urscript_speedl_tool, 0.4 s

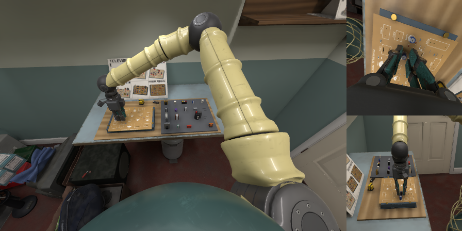R -322 561 533, 0 100 0, -7 0 100, 19. Camera 629, 0 72 70, 100 0 0

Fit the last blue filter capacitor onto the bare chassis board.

speedl(in_tool([-0.144, 0.046, -0.098, 0.00, 0.00, 0.00]), a=5)
rq_move(213)
